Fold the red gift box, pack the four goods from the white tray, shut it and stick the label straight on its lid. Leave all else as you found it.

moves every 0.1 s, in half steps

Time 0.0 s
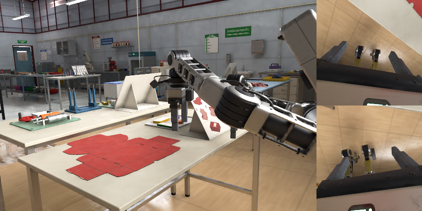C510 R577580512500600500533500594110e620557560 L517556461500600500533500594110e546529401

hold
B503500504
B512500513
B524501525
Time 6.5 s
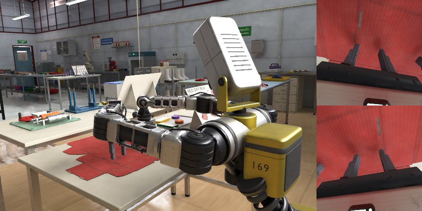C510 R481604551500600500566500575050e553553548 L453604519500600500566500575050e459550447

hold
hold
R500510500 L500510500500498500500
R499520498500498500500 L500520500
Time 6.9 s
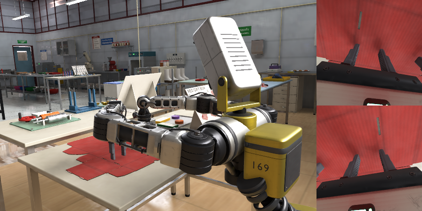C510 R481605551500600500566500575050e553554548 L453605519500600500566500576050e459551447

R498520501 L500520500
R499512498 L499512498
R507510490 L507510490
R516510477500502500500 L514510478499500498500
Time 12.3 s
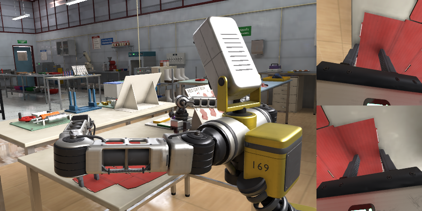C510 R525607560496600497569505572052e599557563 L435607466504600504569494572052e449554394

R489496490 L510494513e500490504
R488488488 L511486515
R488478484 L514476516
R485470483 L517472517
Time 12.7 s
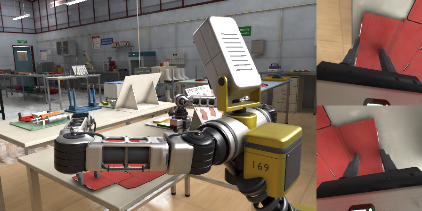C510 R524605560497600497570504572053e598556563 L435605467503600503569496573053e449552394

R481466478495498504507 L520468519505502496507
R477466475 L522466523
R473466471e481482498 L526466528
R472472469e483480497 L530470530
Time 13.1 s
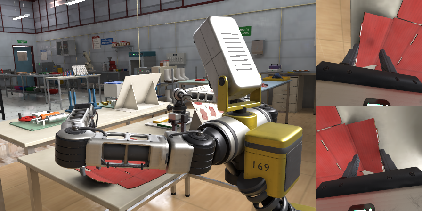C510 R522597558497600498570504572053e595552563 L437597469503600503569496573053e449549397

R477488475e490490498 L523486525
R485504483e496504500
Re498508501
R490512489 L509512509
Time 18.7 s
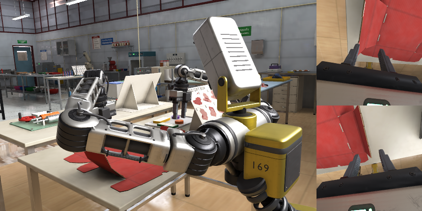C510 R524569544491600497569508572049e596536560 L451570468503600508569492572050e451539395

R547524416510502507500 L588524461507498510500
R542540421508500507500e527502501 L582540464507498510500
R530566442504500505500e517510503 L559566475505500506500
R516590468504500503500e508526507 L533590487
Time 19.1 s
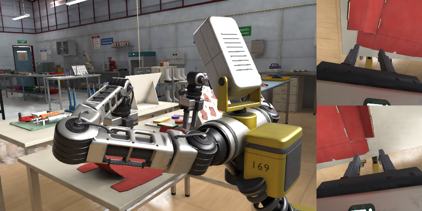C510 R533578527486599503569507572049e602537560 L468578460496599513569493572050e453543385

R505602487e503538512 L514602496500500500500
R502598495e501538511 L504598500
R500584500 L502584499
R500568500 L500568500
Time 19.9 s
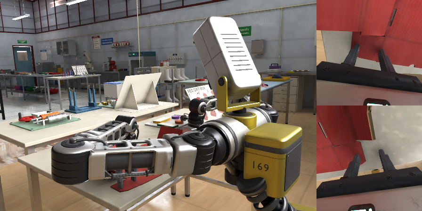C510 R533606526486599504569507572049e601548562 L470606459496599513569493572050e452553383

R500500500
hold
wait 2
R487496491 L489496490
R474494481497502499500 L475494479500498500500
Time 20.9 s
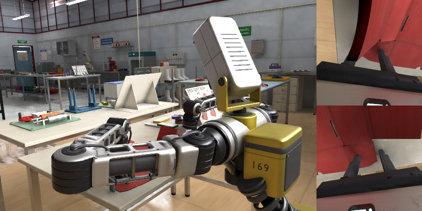C510 R527607520487599503569507572049e592547562 L464607455496599514568493573050e454555376

R490506489 L510506511
R487504486 L513504514
R488502488 L511500510
R491496491 L509496509
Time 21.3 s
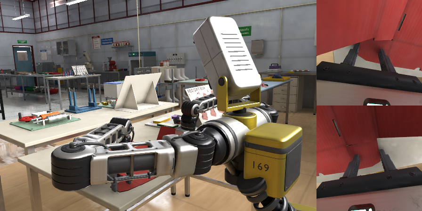C510 R525607519488599504570505572051e588547562 L465607456495599512568495573051e453554379

R490486489 L510486511e498486505
R490478487 L510476513
R487470486 L514470516
R483466483 L517468517505502496507
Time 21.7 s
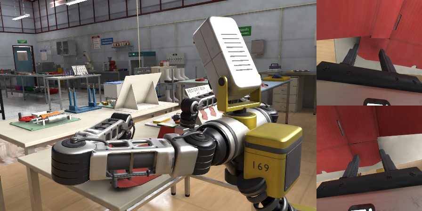C510 R525603518489599505570504572052e587545561 L466603457494599511568496573053e453551380

R480466481495498504508e485478492 L520468519
R479470479 L522472523
R483484482 L517486518
hold
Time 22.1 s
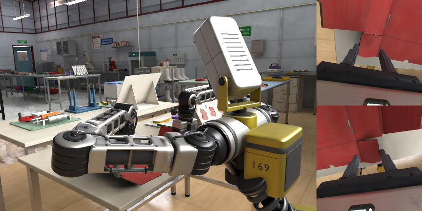C510 R523596516489599505569504572053e584540560 L468596459494599511569496572052e452548384

hold
hold
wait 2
R506506508493500508500 L495508494507500492500
R518512520488500512500 L482512480510500489500
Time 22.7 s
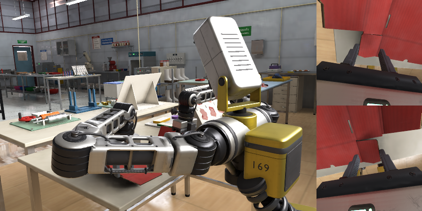C510 R523596517487599504569506572051e586541560 L467596458496599513569494572050e453549382

R517534523484500514500 L480534481516498486500
R509552514482500517500 L487552491519500484500
R496534500483500517500 L500536504517500483500
R488498488486500513500 L511498515514500487500
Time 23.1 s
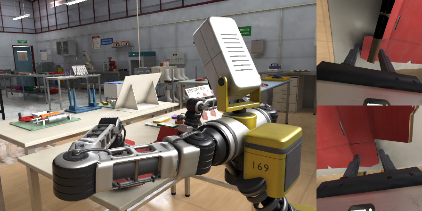C510 R525604519475597492567523570050e599550563 L465604456507597524567477571050e457556371

R483470482489500510500 L517468518511500490500
R477456475491500509500 L524456524510500493500
R467454462494500505500e463472495 L534454535
R463458460496500502500 L537458540503500496500
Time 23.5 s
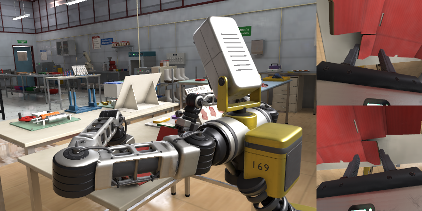C510 R520596515470594486566531568051e596547562 L470596461512595530566470569050e456554373

R463464458497500504500 L539464541503500496500
R462472456494500505500 L541474540506500495500
R462488456492500506500 L543488540508500494500e489482534
R462502456493500508500 L541502540507500492500
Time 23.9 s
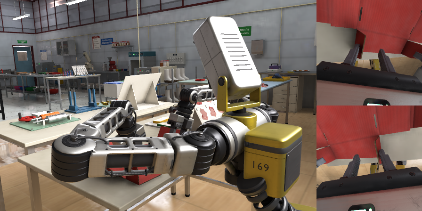C510 R512590505467593483565535567051e585544561 L479590470515593534564465568050e452549382

R463516460493500508500 L537514540507500492500
R468528464494500505500 L532526536506500495500
R475536474497500504500 L526536528
R483542482e475510494 L518542520
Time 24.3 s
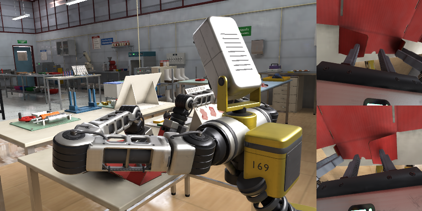C510 R505595498464591479564540566050e576546559 L486595478518591537563460567050e450550390

R490540489 L510540511502500499500
R498534496 L502534504
R501520502 L499520498
R501504502 L499504498498500501500
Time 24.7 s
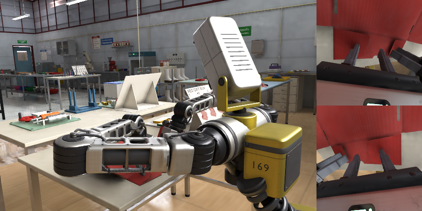C510 R503602496463591479563541566050e574549559 L487602479519591538563459566049e449553391

R502484504508500494500 L496486497491500509500
R507466510518500487500 L492468493485500516500
R518456520526502481500 L482456480480498523500
R532460536529502477485 L468460464477498526486e506454513
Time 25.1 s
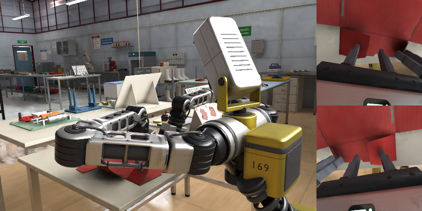C510 R506596499472595491567527569050e571541556 L485596477508596528566474570050e449547396

R549482557533500476500 L447482448475500532500
R555504569534500478460 L434502440473500532465
R536508549522500485464 L455508459481500520500
L484504485
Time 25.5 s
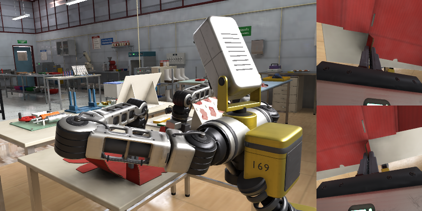C510 R516594510487598511569501572002e574535555 L474594466488599512569500572002e450543394

R501504502 L498506501500500500500
hold
hold
R495502504490500489504 L494502505491500491504
R489498510481500478500 L489500510482500480500
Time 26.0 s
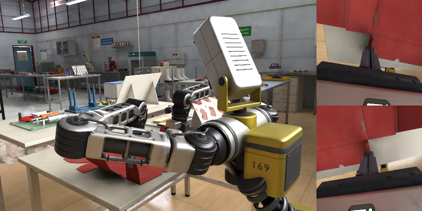C510 R515593511490599509569501572002e574536555 L473593466490599509569500572002e450543395

R486498513475500470500 L486500513474500472500
R483500515471502467500 L483502517470500468500
R482504517469502466500 L482504517469500466500
R482508517469500466500 L482508517469500466500e497506559
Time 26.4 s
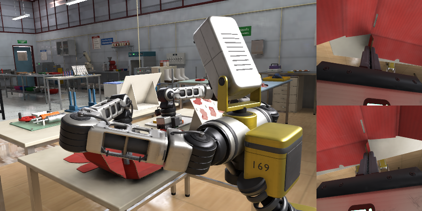C510 R512592514513598487569500572002e568541555 L470591470513598488569500572002e449543406

R480512518468500464500 L482514517468500464500e499510569
R478516519469500466500 L481518520469500466500e502512570
R477522522482500480500 L479524521479500479500e506502555
R473526523495502494500 L475528523e505502533
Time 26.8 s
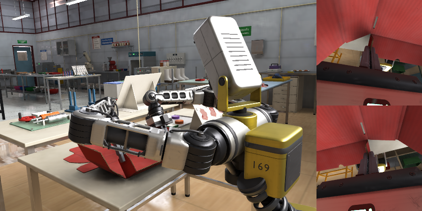C510 R508591518535587466569500572002e559547551 L466591474534588466569501572002e450543420

R469534528 L471536527e502510523
R466542531506500504504 L467542529504498503504
R471544527 L471546527504498503504
R474546525 L475548523
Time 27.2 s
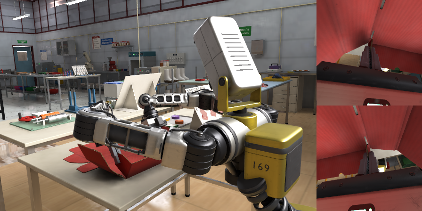C510 R502596523536587466569500572002e554550549 L460596479535587466569500573002e451545426

R479548521 L480550518
R483546517 L484548514
R489538510 L491540509
R495526504504500503514 L497528504504500505514
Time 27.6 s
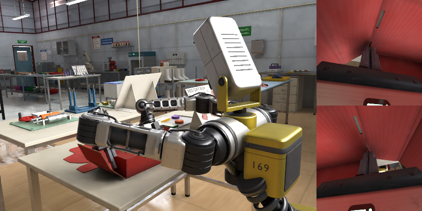C510 R499602527535587466569500572003e551553547 L457602482535587466569500573003e451548430

R498514501504500503512 L498516501504500503512
R496500502 L499504503501500502510
R492484506 L494486507
R487474510501500502508 L490474511503500501505
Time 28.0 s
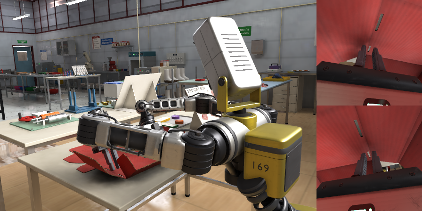C510 R498602527535588467569500572015e551553547 L456602483534588467569501572017e452548431

R483454519501500502500e488468484 L479454516504500503500
R477434526503500505510e485448476 L470434521504500505511
R474418539508500512500e486444475 L460418523509500509500
R473410550512502516514e493448477 L451412523515500513514
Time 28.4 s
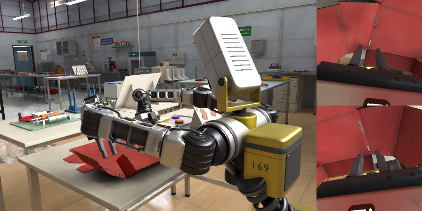C510 R493588533530590470569501572033e548544542 L450588487531590471569500573033e454542435

R476412562518502525500 L439412520525500519500
R477424573524500533503 L424424518532498525503
R472456591526502536500 L407458519535498528500
R469496599525502535500 L400498522533498529500
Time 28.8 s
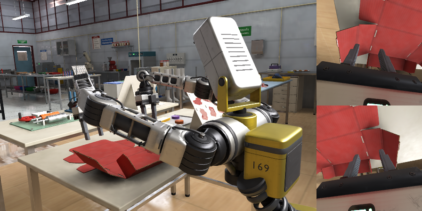C510 R488573550508599485570505572050e552534542 L433573492515599492569495573050e456535433

R477548577519502526500 L420550518523498520500
R486588546509500515500 L454588510514500511500e479536474
R493608519503500507500 L478608506507500506500e480542472
R497606504 L494606501e484538481
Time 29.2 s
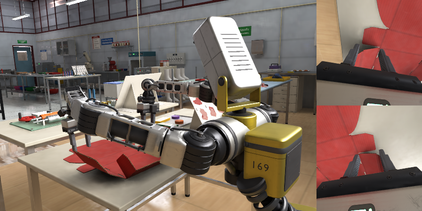C510 R485588561495600494569507572050e557541549 L421588495505600505569493572050e452542429

R500590500 L500592500e490536487
R500572500 L500572500
R502550499 L500550500
R502530499 L502530499
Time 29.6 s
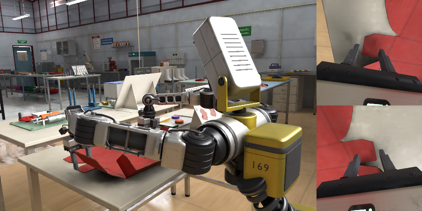C510 R485605561495600494569507572050e558548551 L421605495505600505569493572050e451548428

R500512500 L502514499
hold
hold
hold
R496506495 L502504504
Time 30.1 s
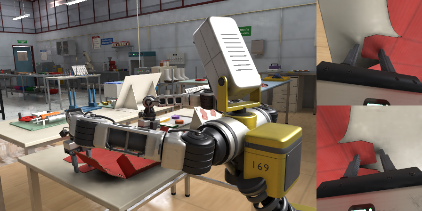C510 R485606561495600494569508572050e558549551 L421607495505600505569493572050e450549427

R489512492502498499500 L503508507
R486510489 L508506512
R485506487 L511504515
R488502488 L511500515
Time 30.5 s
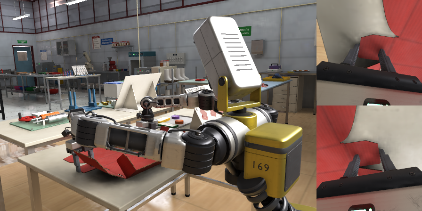C510 R483607560496600496569505572051e556549550 L423607497504600504568494573052e451549429

R490498489 L507496510
R490488487 L509486509
R489476485 L512476512
R486468484 L514468516504502498500
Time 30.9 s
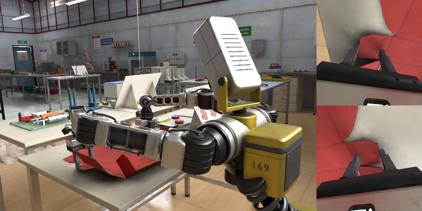C510 R482604559497600497569505572052e555548549 L423604497504600503568495573053e451548429

R484466481 L517466518
R480466476 L521468521
R479470474 L522472523
R482484480 L518484520
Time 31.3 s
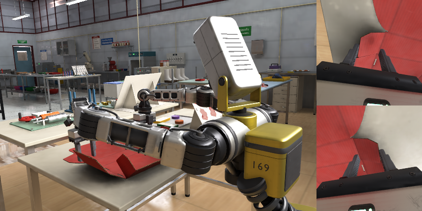C510 R480596557497600497569504572052e553545547 L425596499503600504568495573052e452545431

hold
hold
hold
R506506504492498506500 L495508494506500493500
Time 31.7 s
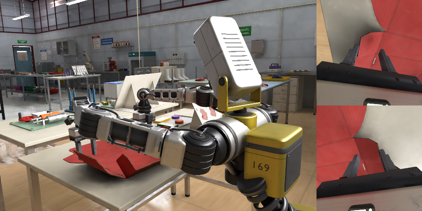C510 R480596557496600497569505572051e552544546 L425596499503600504569495573052e453544432

R517512518489498510500 L483512482510500489500
R518536520484500514500 L482534480516500486500
R510550511482500517500 L490552487519500484500
R497534499481500516500 L501536502519500484500
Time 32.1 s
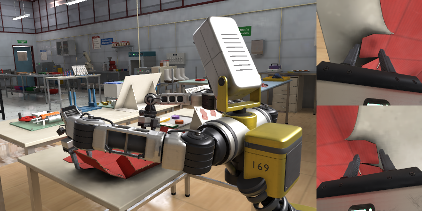C510 R483604560486598485567520571050e560549553 L422604496514598515567479571050e450550425

R488500488484500514500e511506508 L511500515516500486500
R484468481490500511500 L518468520511500490500
R478454473493500508500 L524454524507502492500
R467452462 L535452537
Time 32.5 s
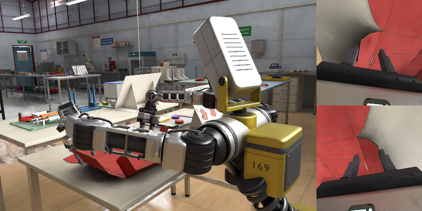C510 R479597556479595478566530569050e562549553 L426597500521595522566470569051e450550425

R463460458 L537458542503500496500
R459466455497500504500 L540466543505500496500
R459472455494500505500 L540472543505500496500
R460488457492500506500 L540488543506500495500e508490521
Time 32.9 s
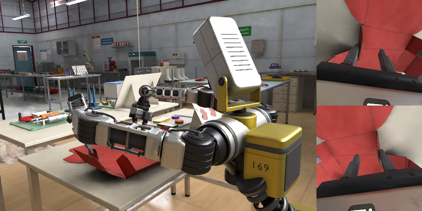C510 R470590547477594475565534568050e554546548 L435590510523594525565466568051e452547430

R463502458493500508500 L539502541508500494500
R463516460494500507500 L536516538507500492500
R468526464494500505500 L532526536506500493500
R474536472 L524536528
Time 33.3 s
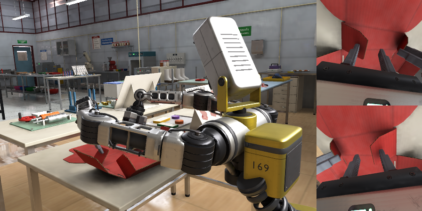C510 R463594538473592471563540566050e549549545 L443594518528592529563460566050e453548434

R482542480 L518542520502500499500
R491540491 L510542511
R497536499 L502534504
R501520502 L499520498
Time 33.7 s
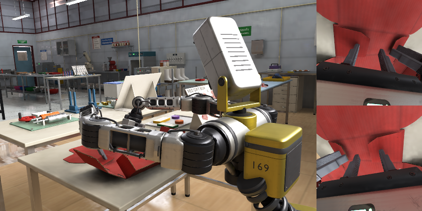C510 R461602537473592471563540566050e547553543 L444602520528591530563459566050e453552435

R501504502 L499504498498500501500
R502486504508500494500 L496486497491500509500
R507468510517500485500 L492468493483500517500
R520456519523500478500 L482456480479500521500
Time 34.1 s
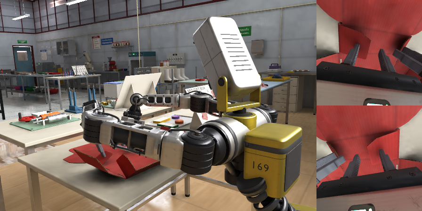C510 R462597538480596479566529569050e545550541 L443597518520596522566470569050e454549437

R532460536526500475493 L468460464473500523493
R548482559529500473500 L445480448471500527500
R553502570529500473493 L434500440471500527493
R536506549520500482500 L455508459480500518500
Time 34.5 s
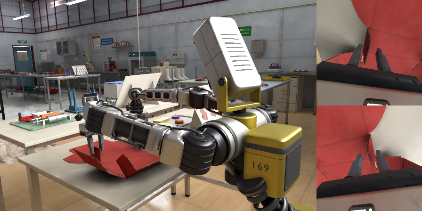C510 R472595550499600499569502572036e543544538 L431594507501600502569498572036e456543439

R512502516507500492493 L484504485492500506493
L499500498
R499502498500500500493 L501500502500500500493
hold
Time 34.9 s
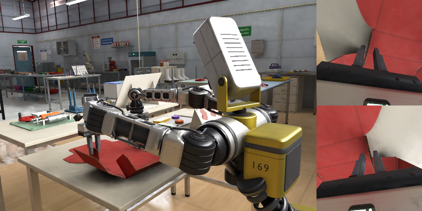C510 R473595551501600500569499573022e543544537 L431594507500600500569500572022e456543439

R500500500500500500493 L500500500500500500493
hold
R500500500500500500494 L500500500500500500494
hold
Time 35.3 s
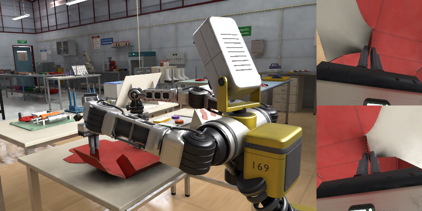C510 R473595551501600500569499573008e543544537 L431594507500600500569500572008e456543439

R500500500500500500497 L500500500500500500497
hold
R500500500500500500497 L500502500500500500497
hold
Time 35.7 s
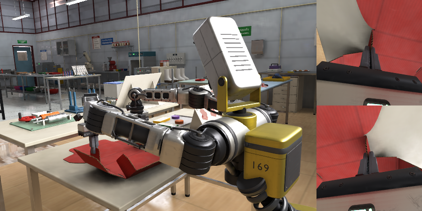C510 R473595551501600500569500573002e543544537 L431594507500600500569500572002e456543439

hold
R500500500500500500504 L500502500500500500504
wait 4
R503496496510500511500 L503498496509500509500
R509492491519500522500e560460549 L509494491518500520500
R515492489527500529500 L512494488527500529500
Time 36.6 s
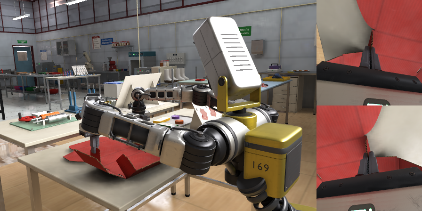C510 R474594550493599508569500572002e550540542 L432593506492599507569500573002e454541432

R516494486530500530500 L515496484530500532500e483478413
R517498485530500532500 L517500483530500532500
R519502484530498530500 L517504483529500533500
R520508482526498528500 L517508481527500529500
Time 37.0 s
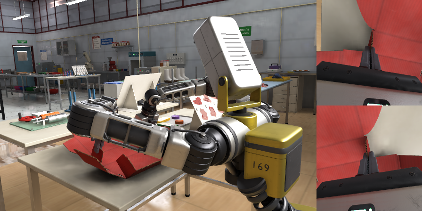C510 R477592547468590531569500572002e563532549 L435591503468590530569500573002e451537414

R523514478522500523500 L519514480522500523500
R526520475 L525520477510500511500
R528526474497498495500 L528526474498500496500
R529536473490498487500 L528536474490500489500
